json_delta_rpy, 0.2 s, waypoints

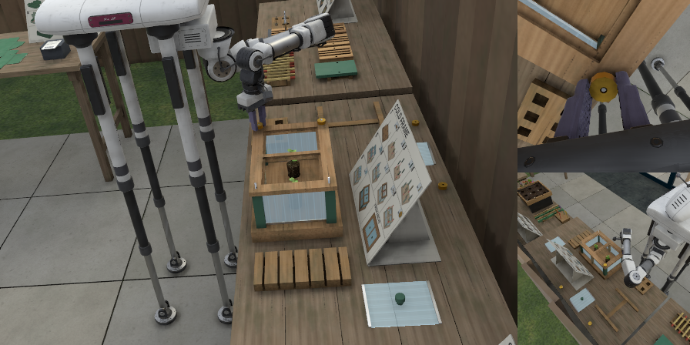R 369 -230 190, 0 -1 -100, -69 -72 0, 26. Base. Camera 519 -1766 1058, -9 82 -56, 99 3 -11

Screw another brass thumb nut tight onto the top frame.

{"arm": {"position": {"x": 0.0, "y": 0.0, "z": 1.0}, "rotation": {"roll": -0.1, "pitch": -0.2, "yaw": -29.7}, "grip": 0.00}, "base": {"forward": -0.1, "left": 0.1, "turn_left": 0.0}}
